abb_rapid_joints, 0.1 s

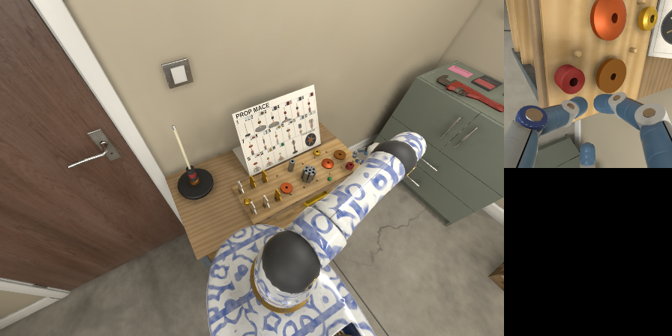R joints 79 77 0 48 39 57 -74, 317 -601 82, 53 3 -85, 76 -46 46, 38, tips 0 -9 147, 13 8 146, -49 27 147. Torso joints 593. Base. Head -29 54. Camera 4 116 867, 51 -28 -81, -48 -88 0
MoveAbsJ [78.7,77.4,0.3,47.7,38.6,56.9,-74.2], vmax, fine, tool0;
g_MoveTo 37.7;
Set_thumb [0.0,-9.4,146.9];
Set_index [13.3,7.7,146.3];
Set_middle [-48.6,27.5,147.1];
Set_torso [592.9];
Set_base [0.0,0.0,0.0];
Set_head [-28.6,54.3];

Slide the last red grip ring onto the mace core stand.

MoveAbsJ [78.9,78.0,0.3,46.7,38.7,56.8,-74.0], vmax, fine, tool0;
g_MoveTo 37.9;
Set_thumb [0.0,-9.2,147.2];
Set_index [12.7,7.7,146.2];
Set_middle [-48.0,27.3,146.6];
Set_base [0.1,0.1,0.0];
Set_head [-28.5,54.2];
